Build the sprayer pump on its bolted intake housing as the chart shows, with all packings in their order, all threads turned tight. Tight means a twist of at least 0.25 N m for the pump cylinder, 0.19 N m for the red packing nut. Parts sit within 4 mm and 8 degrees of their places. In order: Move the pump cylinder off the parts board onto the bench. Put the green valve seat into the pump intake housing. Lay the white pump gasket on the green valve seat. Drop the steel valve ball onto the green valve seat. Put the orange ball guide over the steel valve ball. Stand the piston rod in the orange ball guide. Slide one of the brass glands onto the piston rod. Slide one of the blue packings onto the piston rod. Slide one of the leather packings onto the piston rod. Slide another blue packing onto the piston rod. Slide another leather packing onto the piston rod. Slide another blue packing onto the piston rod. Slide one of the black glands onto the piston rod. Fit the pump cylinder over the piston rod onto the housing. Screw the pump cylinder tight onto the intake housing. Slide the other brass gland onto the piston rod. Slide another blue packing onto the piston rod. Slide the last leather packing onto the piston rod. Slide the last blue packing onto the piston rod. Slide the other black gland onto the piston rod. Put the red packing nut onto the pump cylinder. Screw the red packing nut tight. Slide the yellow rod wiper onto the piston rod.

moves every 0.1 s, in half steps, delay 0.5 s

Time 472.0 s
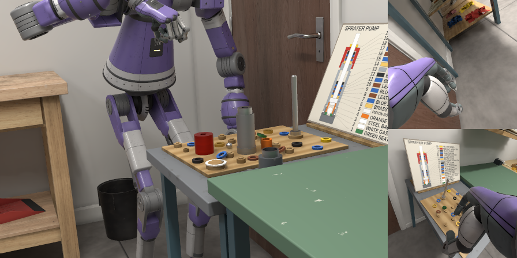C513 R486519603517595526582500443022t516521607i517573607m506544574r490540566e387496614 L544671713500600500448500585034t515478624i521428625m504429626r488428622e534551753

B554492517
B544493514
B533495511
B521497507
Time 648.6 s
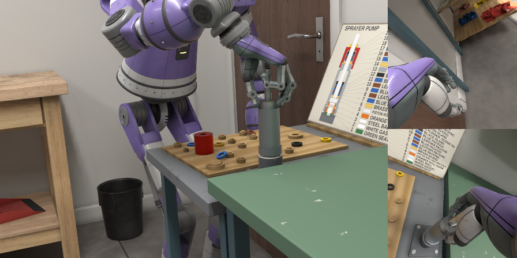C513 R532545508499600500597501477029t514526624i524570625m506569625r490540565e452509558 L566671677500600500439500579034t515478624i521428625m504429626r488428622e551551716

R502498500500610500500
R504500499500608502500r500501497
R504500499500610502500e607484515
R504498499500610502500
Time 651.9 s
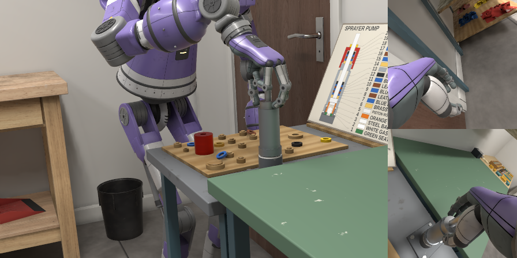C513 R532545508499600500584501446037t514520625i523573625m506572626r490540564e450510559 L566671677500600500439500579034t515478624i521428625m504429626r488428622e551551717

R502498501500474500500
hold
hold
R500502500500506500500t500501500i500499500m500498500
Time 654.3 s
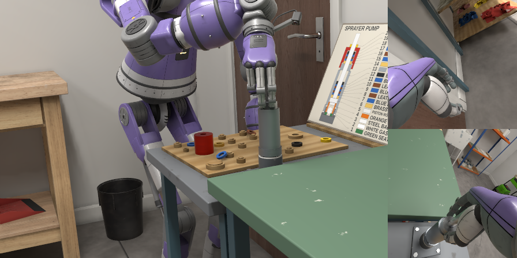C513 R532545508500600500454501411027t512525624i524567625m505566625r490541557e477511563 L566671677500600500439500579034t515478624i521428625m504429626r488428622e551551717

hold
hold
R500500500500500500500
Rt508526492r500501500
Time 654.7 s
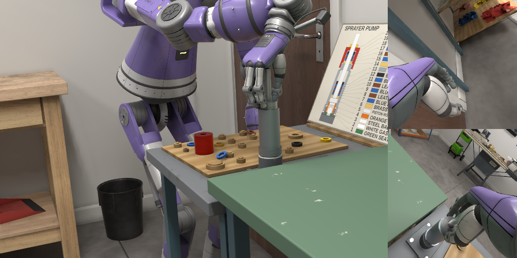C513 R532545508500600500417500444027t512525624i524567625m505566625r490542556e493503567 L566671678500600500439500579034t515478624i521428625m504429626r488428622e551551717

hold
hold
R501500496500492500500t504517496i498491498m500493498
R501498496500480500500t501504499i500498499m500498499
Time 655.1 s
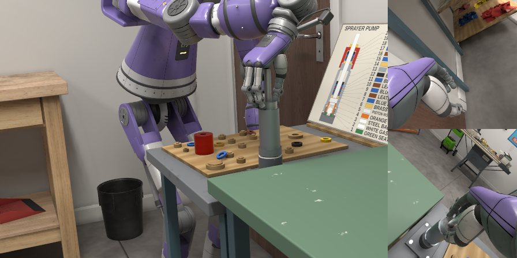C513 R532545508500600500417500445027t513525624i524568625m505566625r490542556e493503567 L566671677500600500439500579034t515478624i521428625m504429626r488428622e551551717

R501498496500450500500t499499500i500501500m500501500
R501498496500422500500t499499500m500502500
R500500498500402500500t500499500i500502500m500502500
R498500500500394500500t500499500i500503500m500502500e389526474
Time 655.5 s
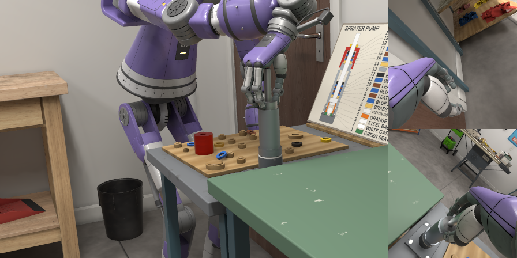C513 R532545508500600500417500444027t514525624i524568625m505566625r490543556e493503567 L566671677500600500439500579034t515478624i521428625m504429626r488428622e551551717

R499500502500390500500t500497500i500504500m500503500
R498500500500388500500t500497499
R500502500502390500500t500498500i500501500m500502500r500499502
R500500500502388500500t501500500m501501500r500498505
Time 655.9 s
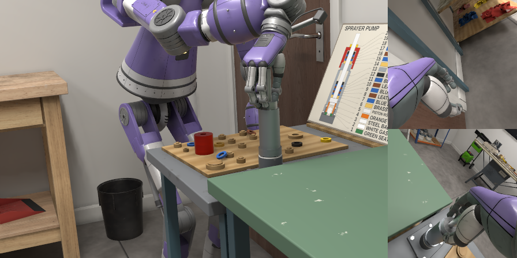C513 R533545508500600500454500411032t514522625i524569625m505569626r490543556e477511563 L566671677500600500439500579034t515478624i521428625m504429626r488428622e551551717

R500500500500388500500t501501500r500499505e444480491
R498498499500392500500r500499505
R499498496501394498500t500501500r500499505
R500500498501392498500t500501500r500499505
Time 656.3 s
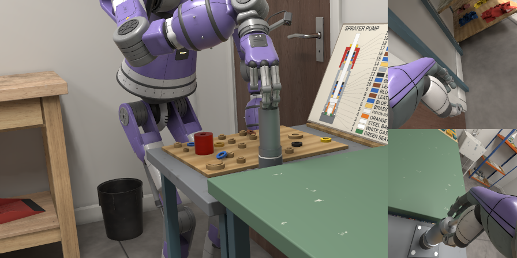C513 R532545508500600500521500402038t514519624i524573625m505571626r490543556e457513560 L566671677500600500439500579034t515478624i521428625m504429626r488428622e551551717

R501498498501398498500r500499503
R501498498500410500500
R502500500500418500500
R500500502500442498500
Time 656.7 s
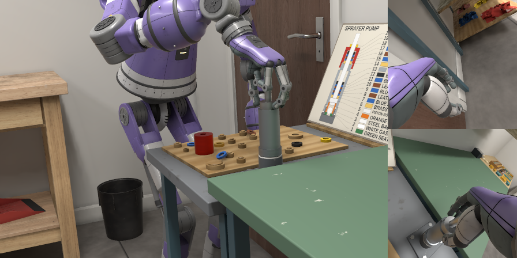C513 R532545508499600500584501445037t515520624i524573625m506572626r490541562e450509558 L566671677500600500439500579034t515478624i521428625m504429626r488428622e551551717

hold
R498500499498494500500
hold
Ri500499500m500498500
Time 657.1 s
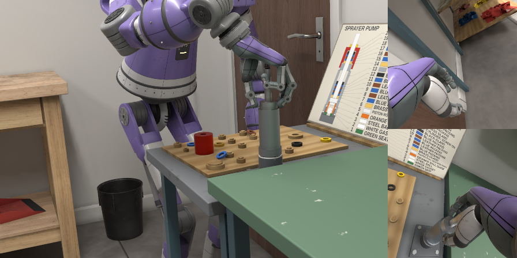C513 R532545508500600500599500512037t515521624i524573625m506572626r490540566e464503557 L566671677500600500439500579034t515478624i521428625m504429626r488428622e551551717

R500500500500504502500t500504500i500495500m500494500
R500500500500510502500i500495500
R500500498500518500500t500504500i500495500m500494500
R498502499500522500500t500501500i500499500m500498499
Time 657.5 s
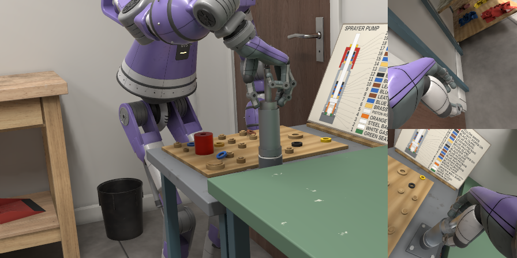C513 R532545508500600500595500530037t515521624i524573625m506572626r490540566e468500557 L566671677500600500439500579034t515478624i521428625m504429626r488428622e551551717

R498502499500546500500t501511498i499494499m500493497r500500499
R498502499500578500500t503520494i498490497m500489495r500500497
R498500500500596500500t504525492i498487496m499486494
R498500500500602498500r500500497
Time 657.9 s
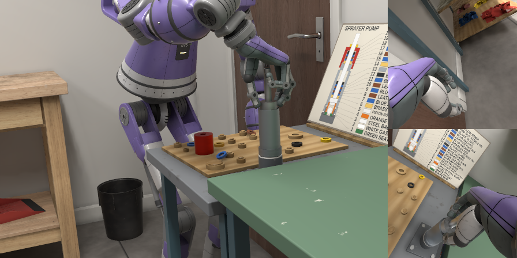C513 R533545508500600500597500524031t515523624i524569626m506569626r490540566e466501557 L566671677500600500439500579034t515478624i521428625m504429626r488428622e551551717

R500500502500604498500t503524493i498486496m499485495r500500497
R500500502498608499500m500486495
R502500501500608500500r500500497e525508502
R502500501500610500500
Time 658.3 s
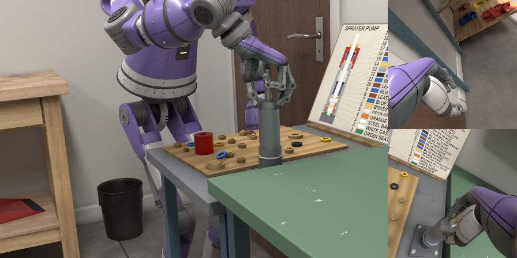C513 R532545508499600500599501485028t514525624i524569626m506568625r490540564e453508558 L566671677500600500439500579034t515478624i521428625m504429626r488428622e551551717

R502500500500608500500r500501497
R502500500498610500500
R502500500498608500500
R502500500500608500500t504525492m500488496r500501499
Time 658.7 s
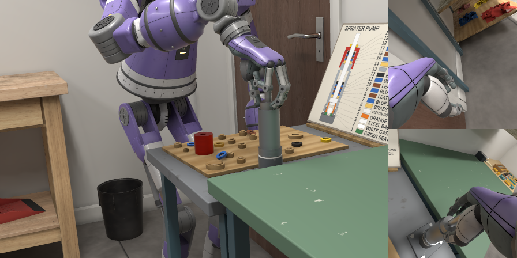C513 R532545508500600500553501415027t514526624i524568625m505567625r490540560e451511559 L566671677500600500439500579034t515478624i521428625m504429626r488428622e551551717

R502500500500604502500e611468524
R502498500500596502500
R501498498499584502500t506526492r499501499
R502500500500552502500
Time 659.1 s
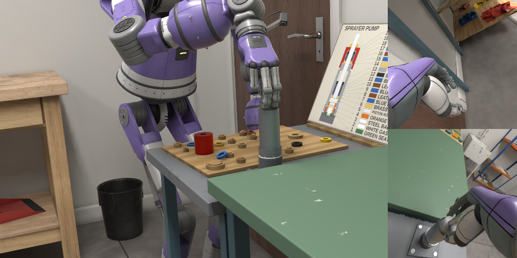C513 R532545508500600500479500402027t513525624i524567625m505566625r490541557e468512561 L566671677500600500439500579034t515478624i521428625m504429626r488428622e551551717

hold
hold
hold
R500500500500500500500
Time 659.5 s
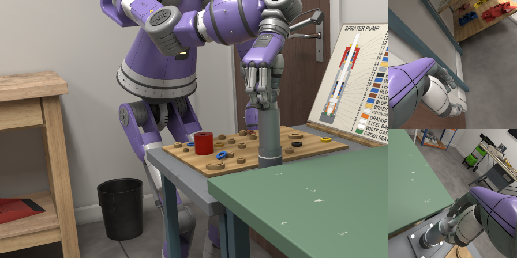C513 R532545508501600500426501432027t512524624i524567625m505566626r490542556e490505566 L566671677500600500439500579034t515478624i521428625m504429626r488428622e551551717

Rt508526492
hold
hold
R501500498500492500500t504516496i499493498m500493497
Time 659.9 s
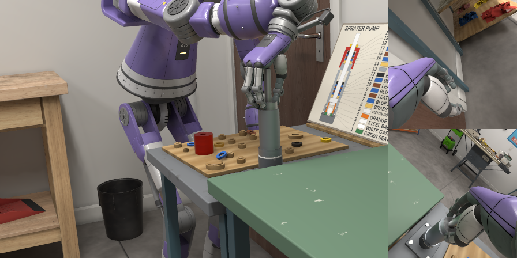C513 R532545508500600500416500445027t513525624i524567625m505566626r489543556e494502567 L566671677500600500439500579034t515478624i521428625m504429626r488428622e551551717

R501498498500478500500t500503500i500499500m500499500
R501498496500450500500t499499500i500501500m500501500
R501500498500422500500t499499500i500501500m500502500
R500502500502400501500t499499500i500502500m500502500
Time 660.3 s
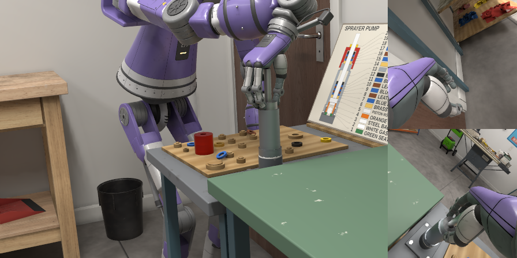C513 R532545508500600500417500445027t514524624i524567625m505566626r489543556e493502567 L566671677500600500439500579034t515478624i521428625m504429626r488428622e551551717

R499502502502392501500t499498500i500503500m500502500e389526474
R499500502502388500500t499497500i500503500m500503500
R499500502502388500500t499497499
R500500500502388500500t501500500i500502500m501503500r500498504
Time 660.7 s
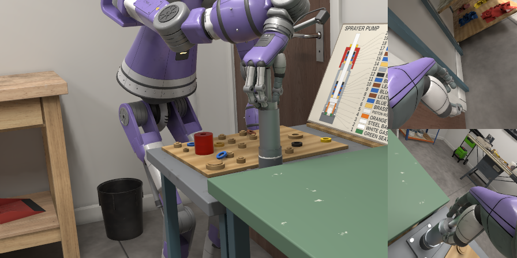C513 R533545508500600499438499421031t514522625i524568625m505568626r489543556e482509564 L566671677500600500439500579034t515478624i521428625m504429626r488428622e551551717

R500502500502388500500r500499505e425486489
R500500500502390500500t501502500m501501499r500500506
R498500500500390500500r501499506
R500498500501394498500t501501500
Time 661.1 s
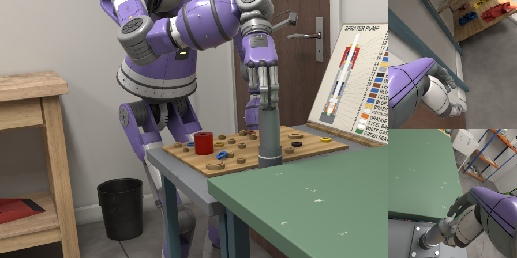C513 R532545508500600500511500401037t513519624i524571625m505571626r489543556e460513560 L566671677500600500439500579034t515478624i521428625m504429626r488428622e551551717

R501498498501398498500r501499503e524474490
R501498498501404498500r500500502
R501498498500412498500
R502500500500416500500
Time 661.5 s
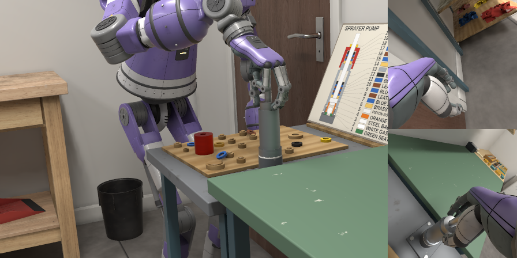C513 R532545508498600500579501439037t514520624i524573625m506572625r489542562e449510558 L566671677500600500439500579034t515478624i521428625m504429626r488428622e551551717

R502500500500440500500
R500498502500470500500
hold
hold
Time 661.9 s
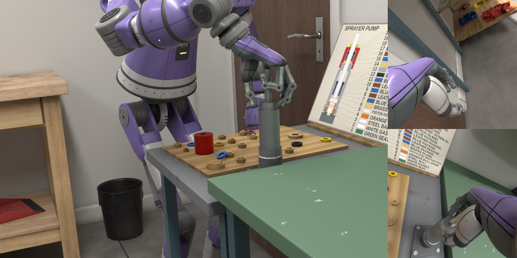C513 R532545508500600500600500503037t515521624i524573625m506572625r490541566e458504556 L566671677500600500439500579034t515478624i521428625m504429626r488428622e551551717

hold
hold
R500502500500506500500t500504500i500497500m500497500
R500502500500512500500t500505500i500495500m500496500
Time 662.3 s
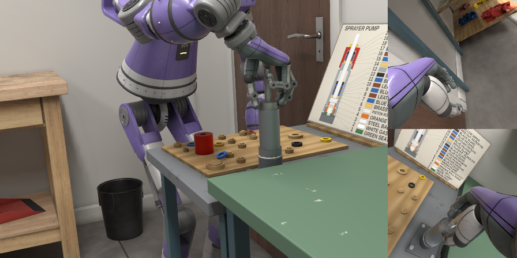C513 R532545508500600500595500530037t515521624i524573625m506572625r490541566e468500556 L566671677500600500439500579034t515478624i521428625m504429626r488428622e551551717

R500500500500518500500t500505500m500496500
R500500498500528500500t500501500i499500500m500495500
R500500498500556500500t500502500i499499500m500499500
R500500500500584500500t501511497i499494498m500496498r500500499
R499502502500598498500t503521494i499489497m500492496r500500497
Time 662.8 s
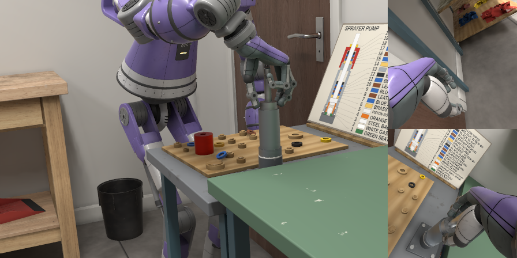C513 R532545508500600500596500527034t515523624i524571625m506571625r490541566e466501556 L566671677500600500439500579034t515478624i521428625m504429626r488428622e551551717

R500500502500602498500t503526491i498486496m500489495e453528511
R500498502500606498500t504524492m500489496r500500497
R502498500500610498500i498486496r500500497
R502498500500608498500
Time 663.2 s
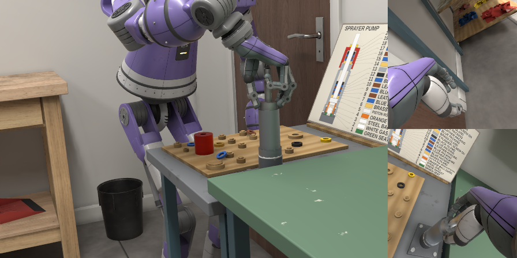C513 R532545508499600500599501488030t514524625i524570625m506569625r490541566e455506557 L566671677500600500439500579034t515478624i521428625m504429626r488428622e551551717

R502498500500608500500r500500497
R502498500500610500500e580502505
R501498498500608500500t504524492r500501497
R501498498500608500500
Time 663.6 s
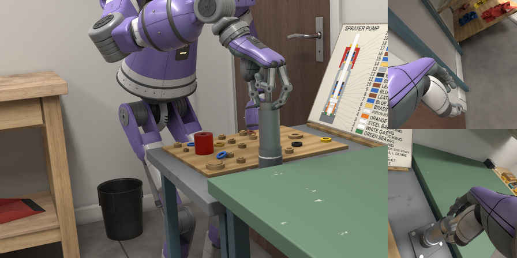C513 R532545508499600500572500430027t514527624i524569625m506568624r490541563e450511559 L566671677500600500439500579034t515478624i521428625m504429626r488428622e551551717

R501498498500608502500e612474520
R501498498500602502500t506526492i498488497r500501498
R501498498500590502500
R500498500500576502500
